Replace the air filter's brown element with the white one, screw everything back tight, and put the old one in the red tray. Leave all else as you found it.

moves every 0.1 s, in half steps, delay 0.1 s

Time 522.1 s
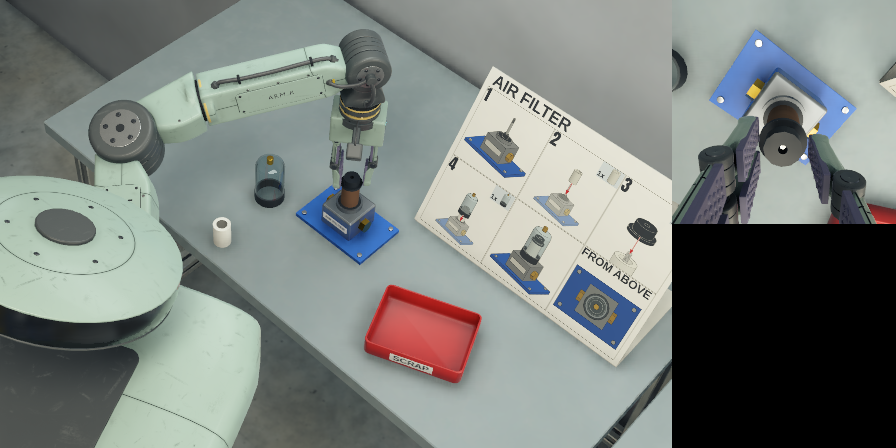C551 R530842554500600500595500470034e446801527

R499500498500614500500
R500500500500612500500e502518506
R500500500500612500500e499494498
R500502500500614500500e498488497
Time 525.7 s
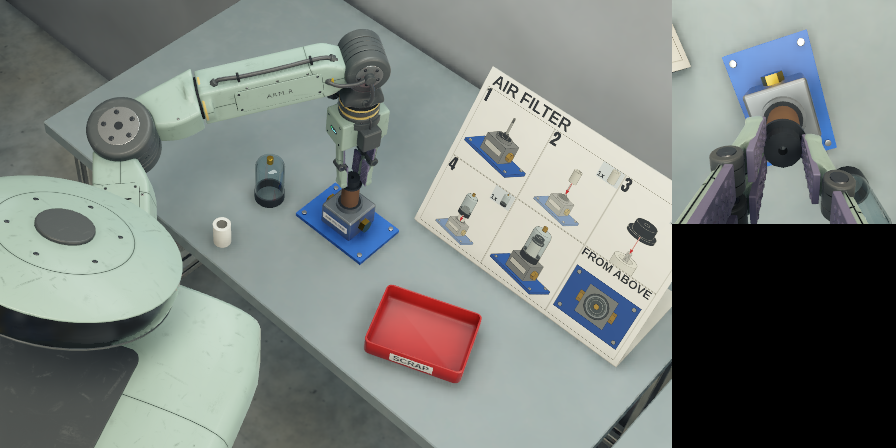C551 R530842554500600500425500434024e445796526

R500500500500386500500
R500500500500388500500e499496498
R500500500500384500500
R500500500500386500500e501504502
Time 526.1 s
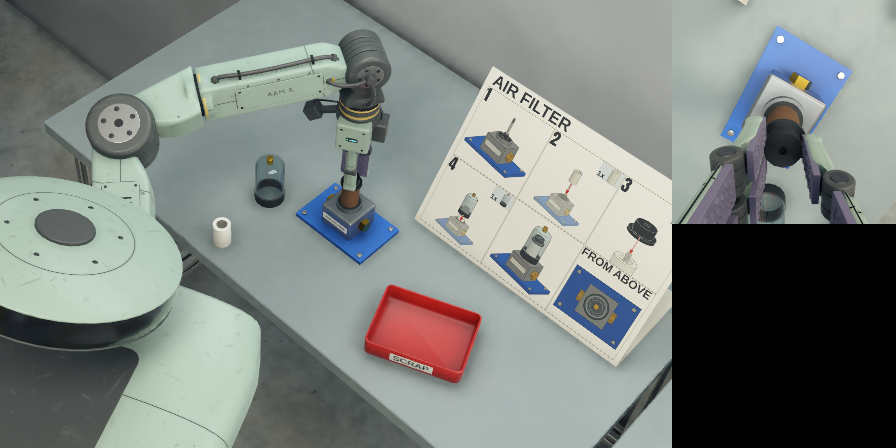C551 R530842554500600500497500400024e445794525

R500500500500388500500
R500500500500390500500
R500500500500386500500e501502502
R500500500500384500500
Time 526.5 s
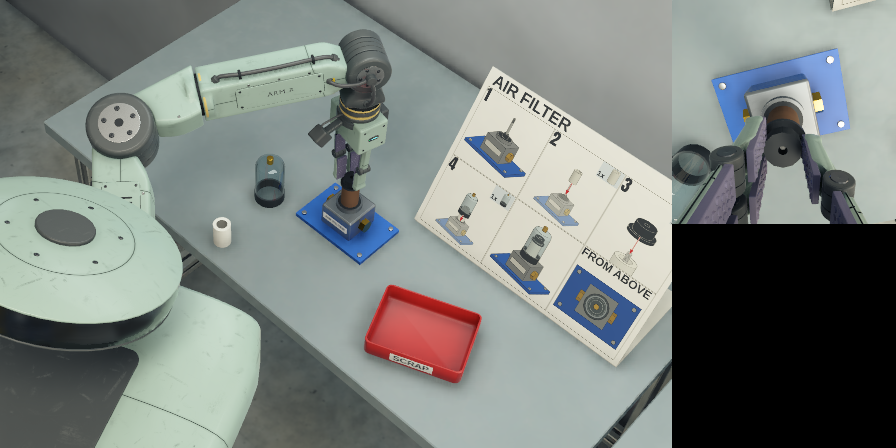C551 R530842554500600500563500423024e445794524

R500500500498386501500e501502502
R500500500500388500500e501502502
R500500500500386500500
R500500500500386500500e500502500
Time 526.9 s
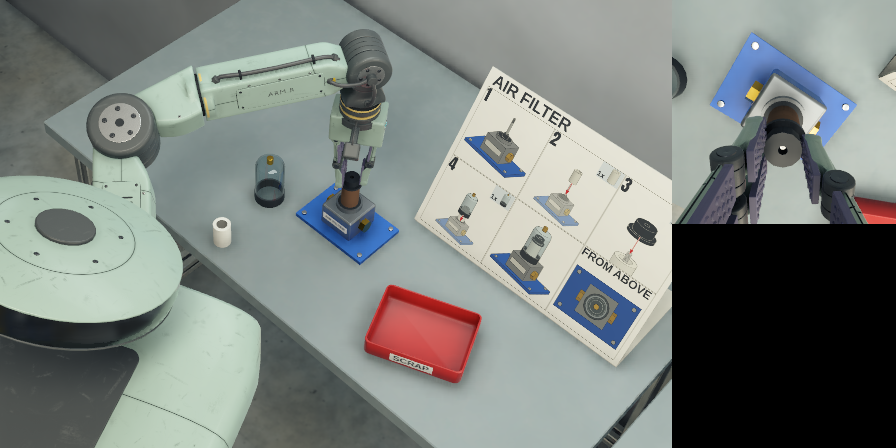C551 R530842554500600500600500494024e445794525

R499500498500388500500
R499500498500396500500
R500500500499412498500e498508504
R500500500499446498500
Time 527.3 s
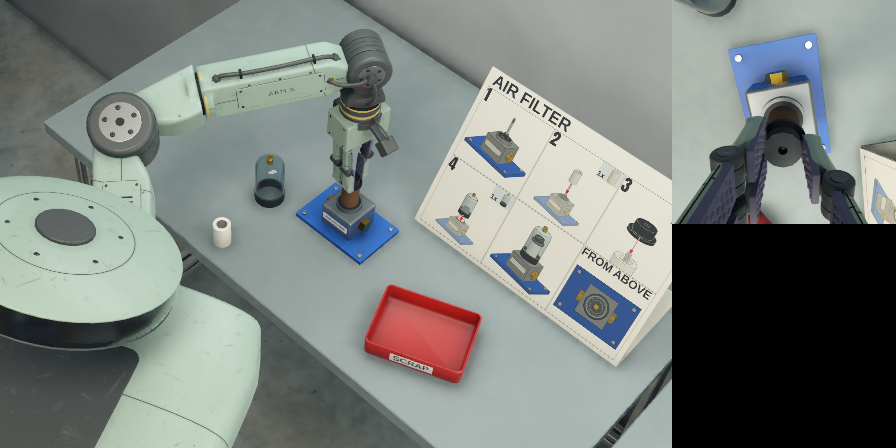C551 R530842554500600500575500566024e446793524

R500500500500480500500
hold
hold
R500500500500500500510
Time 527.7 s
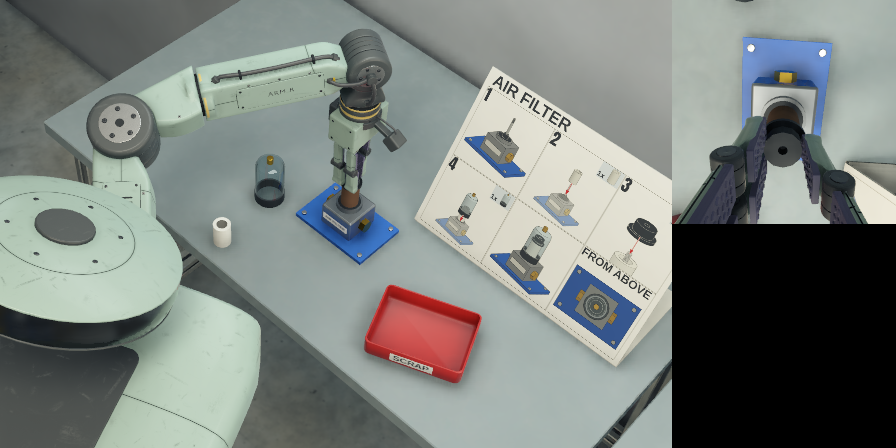C551 R530842554500600500563500577024e446795525

hold
hold
hold
R500500500500504500500
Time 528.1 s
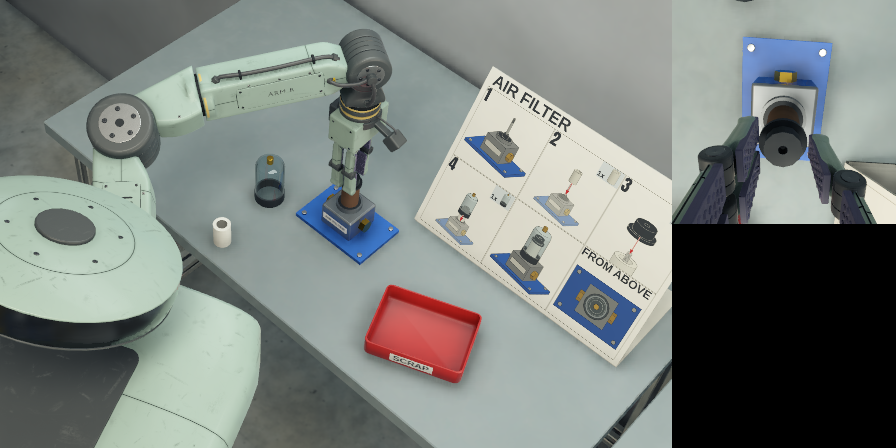C551 R530842554500600500563500577034e446795525

R500500500500524500500
R500500500500548500500
R500502500500574500500
R502500499500592500500
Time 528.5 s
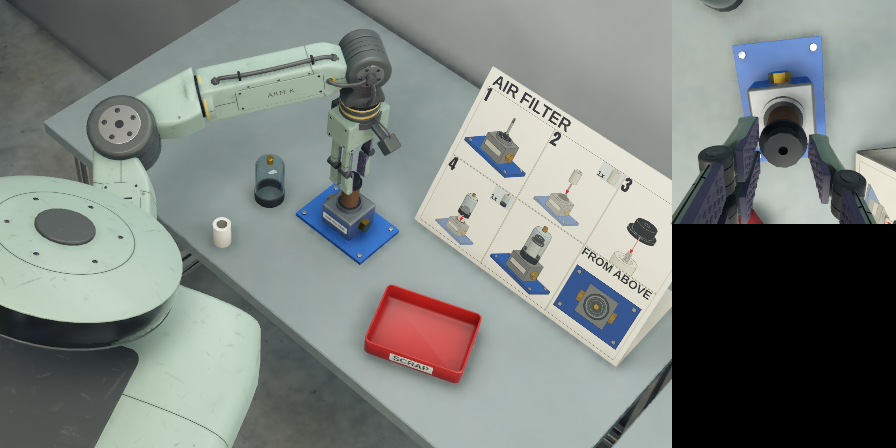C551 R530842554500600500584500554034e445797526

R500500497500606500500e503522508
R502500499500612500500
R500500500500612500500e503520508
R500500500500614500500
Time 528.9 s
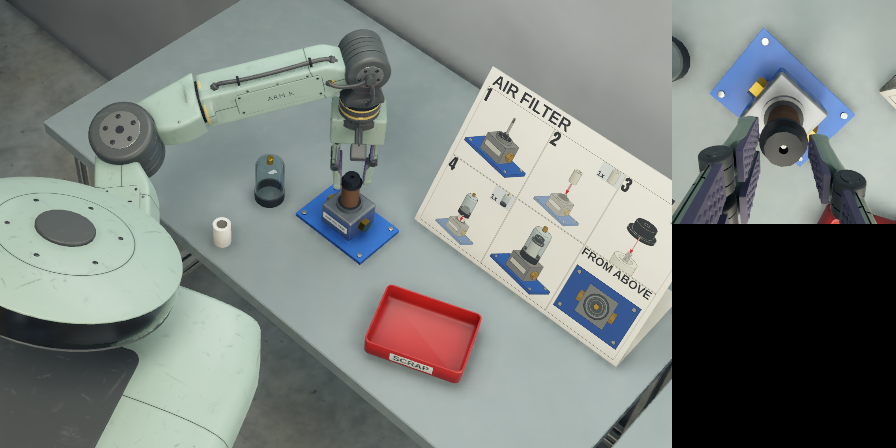C551 R530842554500600500599500488034e446801527

R499502498500612500500e502518506
R499502498500614500500e502494499
R500500500501616502500e500490497
R500498500500612500500
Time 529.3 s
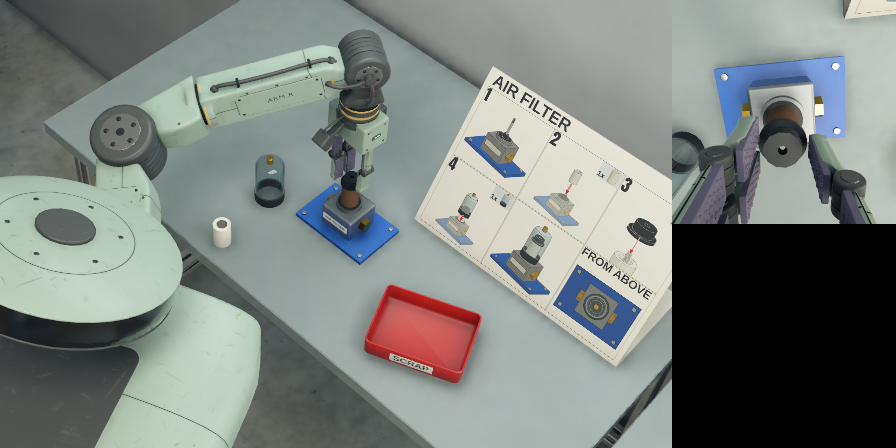C551 R530843554500600500558500419034e446804528

R500500500500614500500e500500500
R498502501500614500500e496488495
R497498500501616502500
R499498498500612500500e504514505
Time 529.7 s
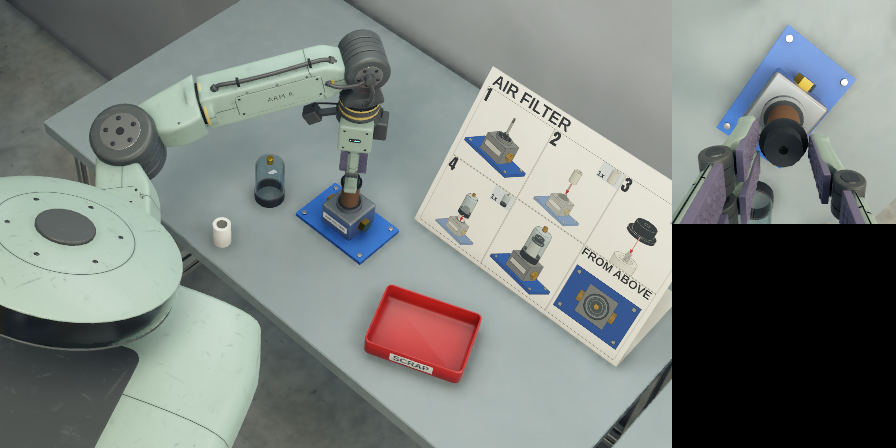C551 R530842554500600500479500402034e446803528

R500502500500614500500e499494498
R498502501500614500500e498488497
R498498501500616500500
R500500500500612500500e500500500
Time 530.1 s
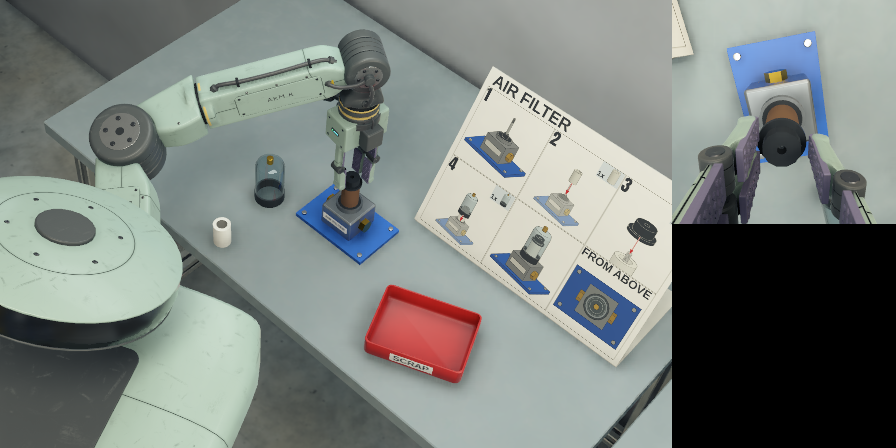C551 R530842554500600500414500449034e446803528

R501502502500608500500e499488496
R500500500500600500500
R500498500500586500500e502508503
R501500502500564500500
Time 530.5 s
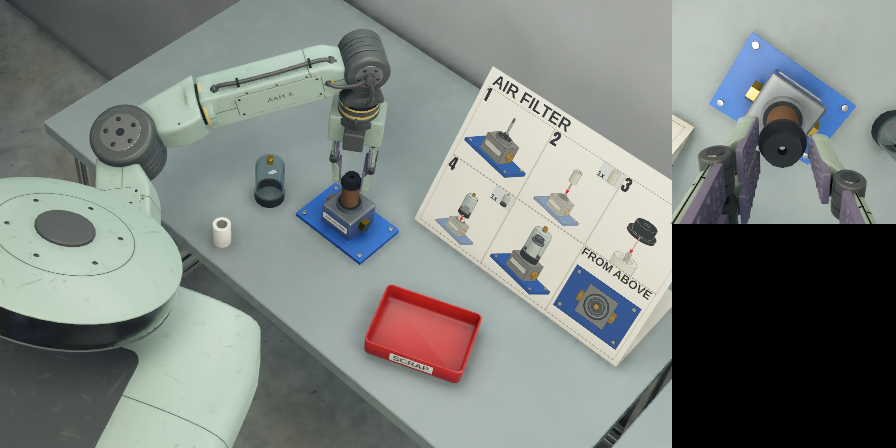C551 R530842554500600500403500523034e446804528

R500500500500534500500
R500500500500512500500
hold
hold
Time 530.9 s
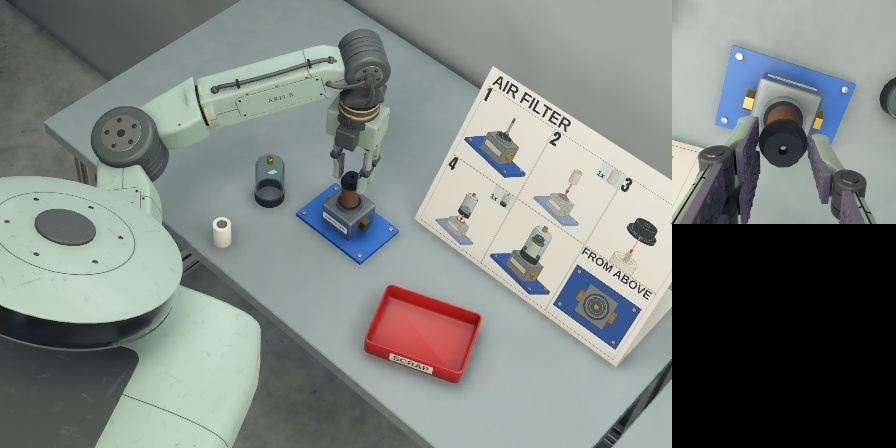C551 R530842554500600500410500544034e446805529

R500500500500500500481
hold
hold
hold
hold
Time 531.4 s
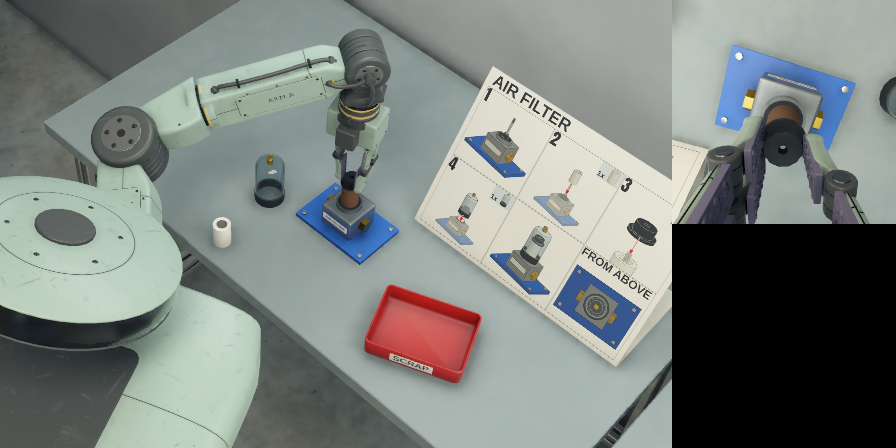C551 R530842554500600500410500544025e446805529

hold
R500500500500494500500
R500500500500464500500e498490497
R499500498500428500500
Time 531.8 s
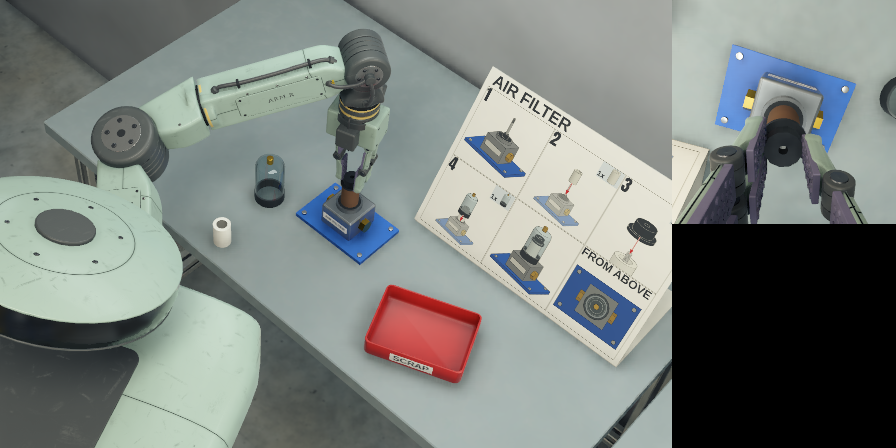C551 R530842554500600500408500540024e446804528

R499500498500404500500e495480494
R499500498500392500500
R499500498500386500500e498474491
R499500498500386500500
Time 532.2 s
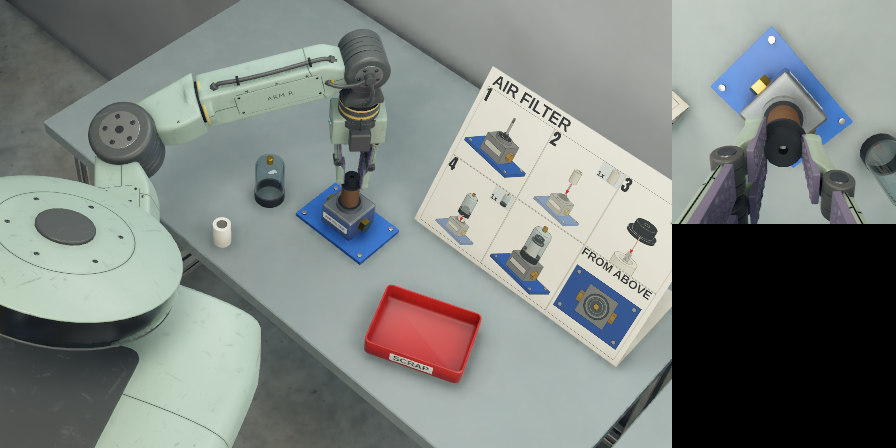C551 R530842554500600500402500481024e446801527

R500500500500388500500e500474490
R500500500500388500500
R500500500500388500500e500472490
R499500498500388500500
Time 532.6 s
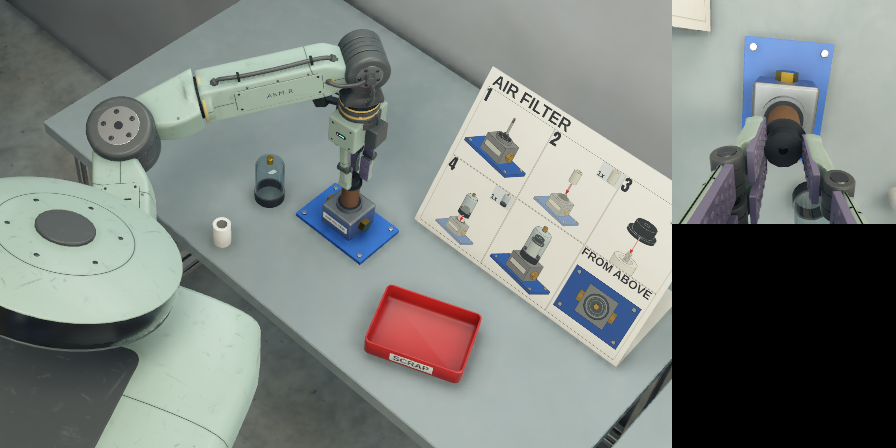C551 R530842554500600500447500415024e445796525

R500500500500388500500e502496499
R500500500498388501500
R500500500498386501500e503502500
R500500500500386500500
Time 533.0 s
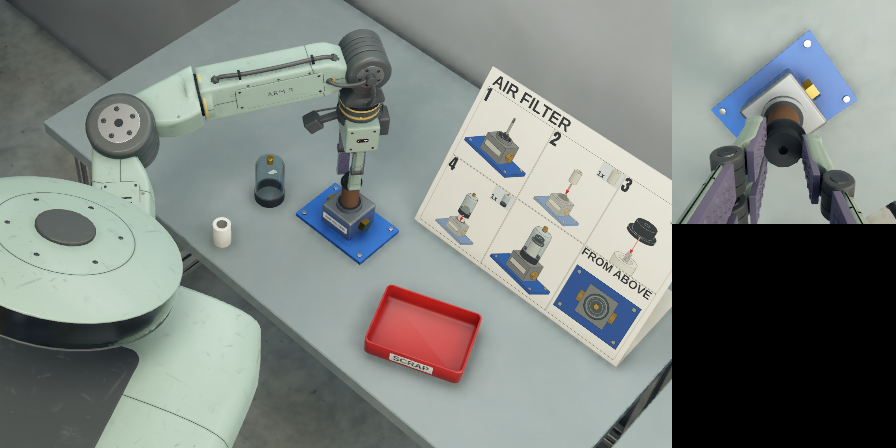C551 R530842554500600500536500407024e445794524

R500500500500388500500e500500500
R500500500500386500500e501510504
R500500500500388500500
R500500500500386500500e500500500
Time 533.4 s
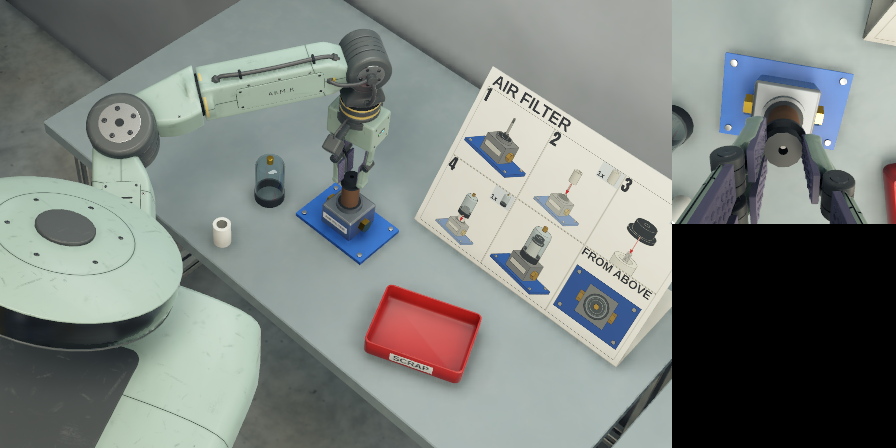C551 R530842554500600500588500453024e445794525

R500500500500386500500
R500500500500386500500
R500500500500388500500e500506503
R500500500500390500500
